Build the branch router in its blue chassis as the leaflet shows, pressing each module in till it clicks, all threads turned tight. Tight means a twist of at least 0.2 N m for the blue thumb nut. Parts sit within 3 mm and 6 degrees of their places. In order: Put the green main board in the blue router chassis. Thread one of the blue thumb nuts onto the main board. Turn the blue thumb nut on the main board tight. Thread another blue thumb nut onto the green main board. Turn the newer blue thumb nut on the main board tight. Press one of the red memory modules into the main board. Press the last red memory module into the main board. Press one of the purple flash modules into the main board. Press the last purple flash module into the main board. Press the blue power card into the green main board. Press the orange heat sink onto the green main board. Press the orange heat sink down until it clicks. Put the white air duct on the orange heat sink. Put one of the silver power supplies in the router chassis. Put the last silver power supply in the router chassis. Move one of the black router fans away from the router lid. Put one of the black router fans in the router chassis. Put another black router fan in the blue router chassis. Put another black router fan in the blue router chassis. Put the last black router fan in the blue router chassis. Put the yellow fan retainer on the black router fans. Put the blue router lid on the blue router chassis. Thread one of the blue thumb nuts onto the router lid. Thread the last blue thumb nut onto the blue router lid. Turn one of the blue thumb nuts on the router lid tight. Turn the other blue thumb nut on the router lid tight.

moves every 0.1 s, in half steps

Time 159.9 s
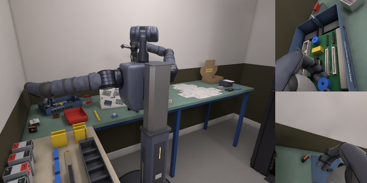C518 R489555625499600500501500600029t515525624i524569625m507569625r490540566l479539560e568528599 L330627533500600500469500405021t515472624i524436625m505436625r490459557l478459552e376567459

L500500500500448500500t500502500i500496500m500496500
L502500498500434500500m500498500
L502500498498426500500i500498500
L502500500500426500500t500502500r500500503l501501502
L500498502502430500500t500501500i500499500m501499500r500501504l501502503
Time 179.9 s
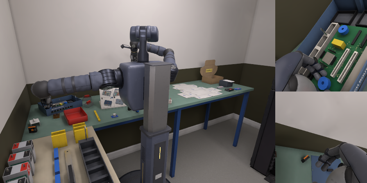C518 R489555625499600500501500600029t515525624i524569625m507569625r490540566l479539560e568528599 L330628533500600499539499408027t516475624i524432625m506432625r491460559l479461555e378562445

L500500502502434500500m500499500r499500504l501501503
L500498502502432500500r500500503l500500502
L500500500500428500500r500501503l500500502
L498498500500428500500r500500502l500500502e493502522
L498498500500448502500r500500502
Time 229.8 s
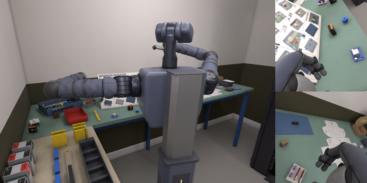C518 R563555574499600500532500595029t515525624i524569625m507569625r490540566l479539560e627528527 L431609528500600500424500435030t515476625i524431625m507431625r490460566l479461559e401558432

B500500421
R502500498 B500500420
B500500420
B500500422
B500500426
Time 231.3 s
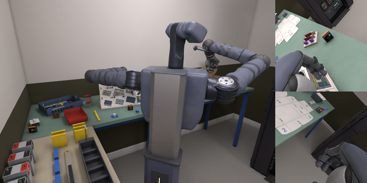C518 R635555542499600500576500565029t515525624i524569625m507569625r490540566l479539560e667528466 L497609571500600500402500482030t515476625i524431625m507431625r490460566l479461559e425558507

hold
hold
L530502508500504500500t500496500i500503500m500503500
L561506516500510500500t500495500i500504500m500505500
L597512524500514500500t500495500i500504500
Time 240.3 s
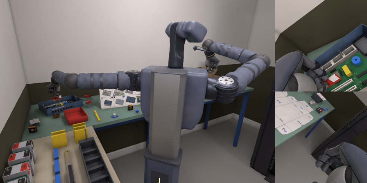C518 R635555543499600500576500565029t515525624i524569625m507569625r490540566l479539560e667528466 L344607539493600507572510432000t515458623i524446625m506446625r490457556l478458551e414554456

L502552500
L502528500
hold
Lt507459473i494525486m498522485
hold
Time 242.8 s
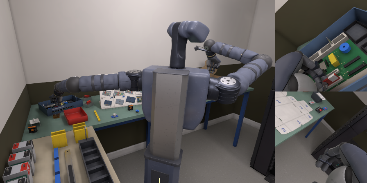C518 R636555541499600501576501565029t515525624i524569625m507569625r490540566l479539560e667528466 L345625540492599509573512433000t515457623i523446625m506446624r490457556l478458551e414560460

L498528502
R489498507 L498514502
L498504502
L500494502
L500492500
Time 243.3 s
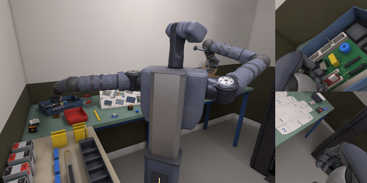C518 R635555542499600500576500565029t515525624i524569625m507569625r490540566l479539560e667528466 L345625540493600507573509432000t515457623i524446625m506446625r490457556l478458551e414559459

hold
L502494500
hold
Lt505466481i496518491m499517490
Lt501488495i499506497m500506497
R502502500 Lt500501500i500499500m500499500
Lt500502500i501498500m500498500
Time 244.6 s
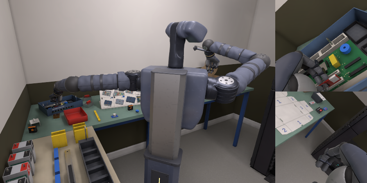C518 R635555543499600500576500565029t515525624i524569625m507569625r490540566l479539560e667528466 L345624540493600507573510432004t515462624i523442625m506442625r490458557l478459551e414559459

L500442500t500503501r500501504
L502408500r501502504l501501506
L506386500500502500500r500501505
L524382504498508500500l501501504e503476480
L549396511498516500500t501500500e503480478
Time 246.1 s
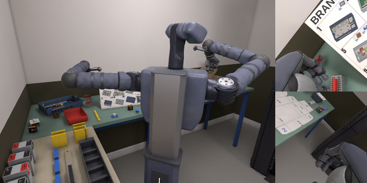C518 R635555542499600500576500565029t515525624i524569625m507569625r490540566l479539560e667528467 L410590555494600505506505400007t515465625i523442625m506442625r490460566l479461559e415550449

L630502531498542498500
L628504528496544500500
L628498528496544500500
L628498528498542500500e498510568
L628500530498542500500
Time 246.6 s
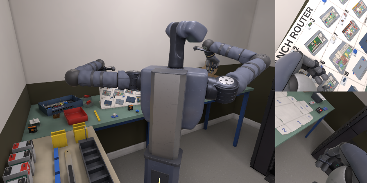C518 R635555542499600500576500565029t515525624i524569625m507569625r490540566l479539560e667528466 L445590563496600504467502406007t515465625i523442625m506442625r490460566l479461559e414551464

L628500530498542500500
L628500528498542498500
L628500528498542498500
L628500528498544500500
L628500528498544500500
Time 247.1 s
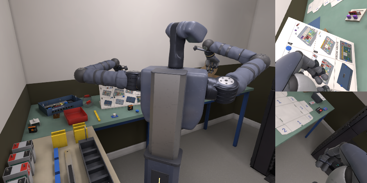C518 R635555542499600500576500565029t515525624i524569625m507569625r490540566l479539560e667528466 L480590572497600503432500426007t515465625i523442625m506442625r490460566l479461559e418552490

L626500530498542500500
L626500530498542500500
L628500528498542500500
L628500528498542498500e578506601
L628500528498542498500e588502596
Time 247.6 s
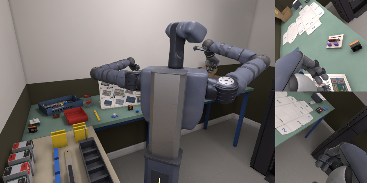C518 R635555543499600500576500565029t515525624i524569625m507569625r490540566l479539560e667528466 L514591580498600501409499459007t515465625i523442625m506442625r490460566l479461559e434555519

L628498528500542498500e596500588
L628500528500542500500e611506583
L628500528500542500500e619506574
L629502526498542498500e630504565
L627502526498542498500
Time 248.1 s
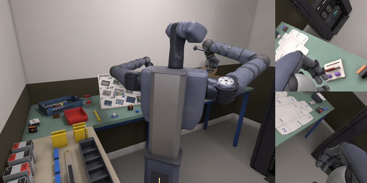C518 R635555543499600500576500565029t515525624i524569625m507569625r490540566l479539560e667528466 L548591588499600500400499497007t515465625i523442625m506442625r490460566l479461559e465556541

L619514526500540498500
L605532523500534498500
L569558517500522500500
L534578508502512500500
L508588505
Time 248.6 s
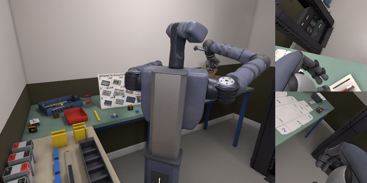C518 R635555543499600500576500565029t515525624i524569625m507569625r490540566l479539560e667528466 L571602593499600500403499524007t515465625i523442625m506442625r490460566l479461559e494561547

L498584502e498534496
L498568500
L500550500
L500526500
hold
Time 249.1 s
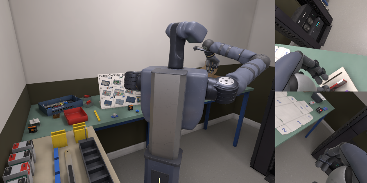C518 R635555543499600500576500565029t515525624i524569625m507569625r490540566l479539560e667528466 L571618593500600500403500524007t515465625i523442625m506442625r490460566l479461559e494568546

L498498500
hold
L500500500
hold
L500512500t500502500i500498500m500498500
L500534498500498500500
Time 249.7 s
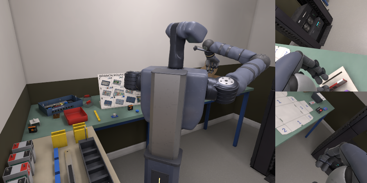C518 R635555543499600500576500565029t515525624i524569625m507569625r490540566l479539560e667528466 L571619594500600500403500524008t515465625i523442625m506442625r490460566l479461559e494569546

L500546498m500498500
L500544500
L502530500
hold
L500502500
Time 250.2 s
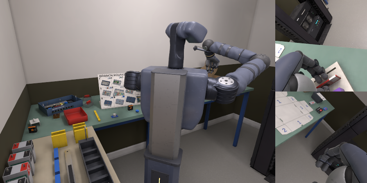C518 R635555543499600500576500565029t515525624i524569625m507569625r490540566l479539560e667528466 L571628593500600500403500523011t515466625i523440625m506440625r490460566l479461559e495573545

hold
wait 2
Lt500495500i500504500m500504500
Lt500494500i500505500m500505500
Li500505500
Lt500495500i500505500m500505500
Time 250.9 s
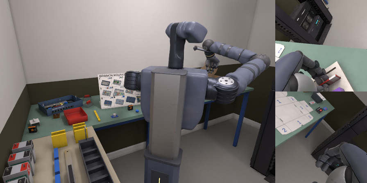C518 R635555542499600500576500565029t515525624i524569625m507569625r490540566l479539560e667528466 L571628593500600500403500523002t515462625i524444625m506444625r490460566l479461559e495573545

L500498500t500495500i500505500m500505500
L500490500t500498500i500501500m500501500
L500478500t502480492i498508496m499507495r500499499l500500499
L500464500t505463480i496516492m499515490r500500497l501500497
L500454500t507454468i494523487m498522485
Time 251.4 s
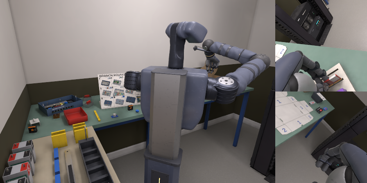C518 R635555543499600500576500565029t515525624i524569625m507569625r490540566l479539560e667528466 L571624594500600500403500522000t515458624i524446625m505446625r490460565l479461558e495572545

L500458498t507456470i494524487r500500497
L500468498i493524487m501522486r500500497l501500498
L500484500498500500500l501500498
L500494500r500500497l500500498
Lr500500497l500500498e498492500
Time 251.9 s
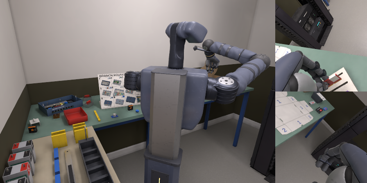C518 R635555543499600500576500565029t515525624i524569625m507569625r490540566l479539560e667528466 L571617593500600500403500523000t515457624i524446625m506446625r490460561l479461555e494569546

hold
Lr500499497l500499498
L498496500
L498472500
L500440500
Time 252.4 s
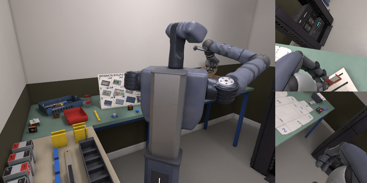C518 R635555543499600500576500565029t515525624i524569625m507569625r490540566l479539560e667528466 L571615593500600499403500523000t515457624i524446625m506446625r490459557l479460552e494567546

L500402500i493525486r500499499l500499499
L492382497500498500500
L458392491502486500500e444448500
L419420483502474500500r499498499l500499500e390462489
L385456476500464500500
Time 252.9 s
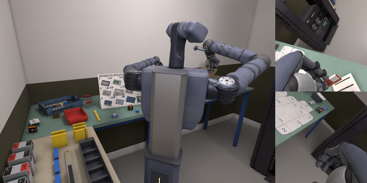C518 R636555542499600500576501565029t515525624i524569625m507569625r490540566l479539560e667528466 L563589592500600501401500513000t515457624i524446625m506446625r490458556l478459551e482555546

L369484473500458500500
L365498473500456500500
L370502471500458500500
L372500470500458502500e379492424
L370498469500456502500
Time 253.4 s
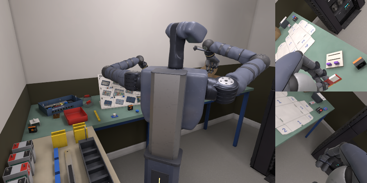C518 R635555543499600500576501565029t515525624i524569625m507569625r490540566l479539560e667528466 L528587584499600502404500473000t515457624i524446625m506446625r490457556l478458551e445555529

L368498471500456500500
L367500473500458500500
L367500473500458500500
L369500473502458500500
L370500471502458500500
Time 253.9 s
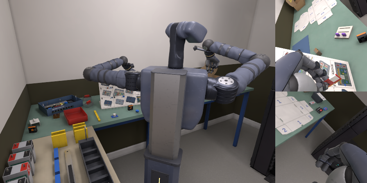C518 R635555543499600500576500565029t515525624i524569625m507569625r490540566l479539560e667528466 L492587576499600503422501437000t515457624i524446625m506446625r490457556l478458551e422554502

L368500471502456502500
L367500473500456502500e464498399
L369500473500458500500
L369500473502458500500
L370500471502456500500
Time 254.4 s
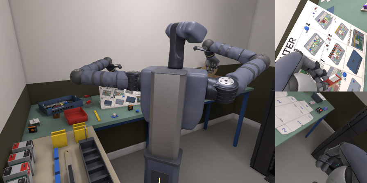C518 R635555543499600500576500565029t515525624i524569625m507569625r490540566l479539560e667528466 L457587568498600503453502412000t515457624i524446625m506446625r490457556l478458551e414552474

L370498471502456500500
L367498473502458500500e498502432
L369500473502458500500e502502444
L369502473502456500500e503498450
L367500473502456500500e503500458
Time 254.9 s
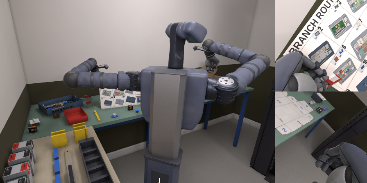C518 R635555543499600500576500565029t515525624i524569625m507569625r490540566l479539560e667528466 L421587561497600504492504400000t515457624i524446625m506446625r490457556l478458551e414552456

L368498471502456500500
L370500471502458500500
L369502473502458500500
L369500473504456500500
L369498473504456500500
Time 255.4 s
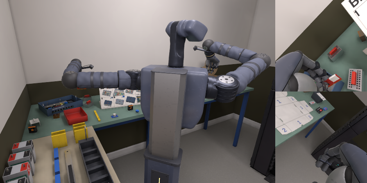C518 R635555543499600500576500565029t515525624i524569625m507569625r490540566l479539560e667527466 L386587553496600505532506405000t515457624i524446625m506446625r490457556l478458551e415551451

L369498473502456500500
L369500473502458500500e496502528
L371504474504458500500
L379512476504460500500
L401534481502466500500t507458471i493526485
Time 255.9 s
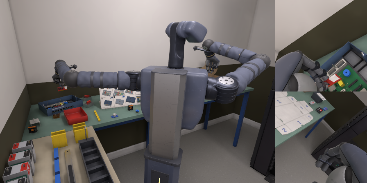C518 R635555543499600500576500565029t515525624i524569625m507569625r490540566l479539560e667528466 L351588545496600507566508425000t515457624i524446625m506446625r490457556l478458551e414551458

L429560487502476500500
L462578496502488500500
L488588501
L500592502
L502588502
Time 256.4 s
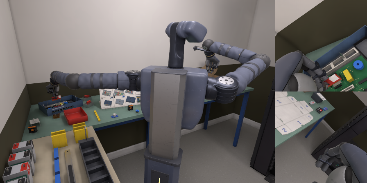C518 R635555543499600500576500565029t515525624i524569625m507569625r490540566l479539560e667528466 L341609543496600507574508433000t515457624i524446625m506446625r490457556l478458551e414556463

L502572500
L502550500
L502526500
hold
hold
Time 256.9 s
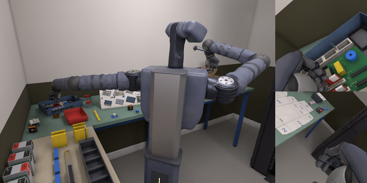C518 R635555543499600500576500565029t515525624i524569625m507569625r490540566l479539560e667528466 L341621543495600507574508433000t515457624i524446625m506446625r490457556l478458551e414560465

hold
L500504500
L498508500498500500500
L498510500
L500510500
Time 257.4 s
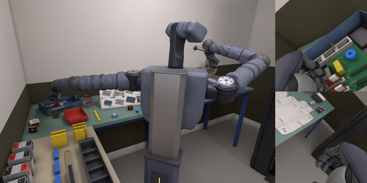C518 R635555543499600500576500565029t515525624i524569625m507569625r490540566l479539560e667528466 L341623543495600506574508433000t515457624i524446625m506446625r490457556l478458551e414560466

L500506500
hold
hold
L500502500
hold
L500506498
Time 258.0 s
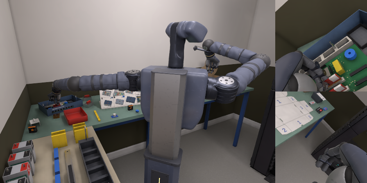C518 R635555542499600500576500565029t515525624i524569625m507569625r490540566l479539560e667528466 L341623543495600506574508433000t515457624i524446625m506446625r490457556l478458551e414560466

L500512498
L500518498t507458472
L500522500
L500528500
L500534500
